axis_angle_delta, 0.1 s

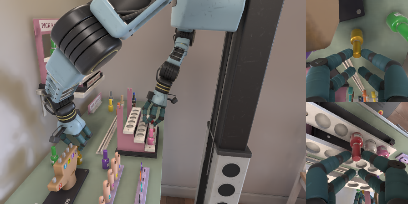R 181 -103 106, 30 17 -94, -50 86 0, 17, tips 18 -18 130, 19 16 130, -19 9 129, -19 -10 129. L 417 57 76, -8 -33 -94, 97 -24 0, 11, tips 19 13 130, 19 -14 130, -19 -10 129, -19 10 130. Base. Camera 127 686 511, 5 -93 -37, -100 -8 6

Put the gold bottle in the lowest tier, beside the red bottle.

right position: 0.0 -0.1 1.4; gripper: 2.9; thumb: 0.0 -0.6 0.0; index: 0.0 0.7 0.0; middle: 0.0 1.1 0.1; ring: 0.0 -1.1 0.2
left position: 0.0 0.0 -0.1; rotation: 0.70 -0.68 -0.22 0.1; gripper: 0.6; thumb: 0.0 -0.3 -0.2; index: 0.0 0.8 -0.3; middle: 0.0 0.4 -0.2; ring: 0.0 -0.5 -0.2
base: 0.0 0.0 0.0
